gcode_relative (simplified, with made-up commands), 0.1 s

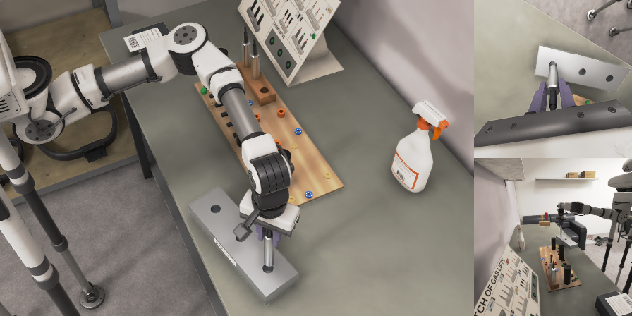R 597 -405 174, 0 1 -100, -63 78 0, 23. Base. Camera 318 -953 1209, 23 58 -78, 91 -42 -4

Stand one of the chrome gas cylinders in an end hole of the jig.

G91 G1 X-0.5 Y-0.4 Z-9.7 A0.0 B0.0 C0.0 S0.0
